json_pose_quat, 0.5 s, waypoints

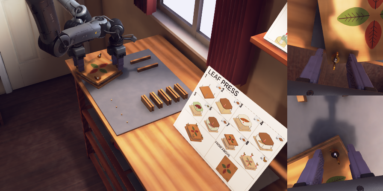R 376 -28 67, 1 0 -100, 13 -99 0, 46. L 197 41 66, 0 0 -100, 13 -99 0, 46. Base. Camera -77 -1310 1024, 32 69 -65, 91 -42 1
{"right": {"position": [0.376, -0.028, 0.067], "rotation": [0.001, -0.998, -0.064, -0.003], "gripper": 0.046}, "left": {"position": [0.197, 0.041, 0.066], "rotation": [0.000, 0.998, 0.065, -0.001], "gripper": 0.046}, "base": [0.000, 0.000, 0.000]}

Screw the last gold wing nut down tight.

{"right": {"position": [0.376, -0.028, 0.068], "rotation": [0.001, -0.891, -0.454, -0.002]}, "left": {"position": [0.197, 0.041, 0.068], "rotation": [0.002, 0.891, 0.453, -0.001]}}
